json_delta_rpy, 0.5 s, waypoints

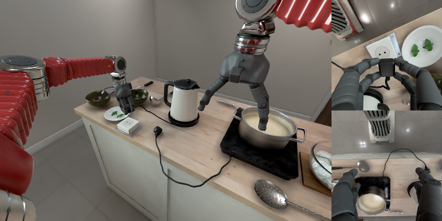R 464 86 320, 0 0 -100, 0 100 0, 126, tips 18 -74 147, 18 74 147, -18 74 147, -18 -74 147. L 547 576 106, 6 -6 -100, 41 91 -2, 29, tips 19 22 145, 18 -23 146, -18 -20 145, -18 24 146. Head 33 34. Camera 97 48 544, 70 45 -56, 54 -84 0

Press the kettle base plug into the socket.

{"right": {"position": {"x": -0.5, "y": 0.2, "z": 0.0}, "rotation": {"roll": 0.0, "pitch": -0.1, "yaw": 0.0}}, "left": {"position": {"x": -16.2, "y": -11.4, "z": -3.5}, "rotation": {"roll": -1.2, "pitch": -2.9, "yaw": 19.7}, "grip": 0.11, "thumb": {"thumb_x": -0.7, "thumb_y": -33.6, "thumb_z": -17.8}, "index": {"index_x": 0.0, "index_y": 47.0, "index_z": -28.0}, "middle": {"middle_x": 0.0, "middle_y": 44.1, "middle_z": -27.9}, "ring": {"ring_x": 0.0, "ring_y": -46.4, "ring_z": -27.8}}}
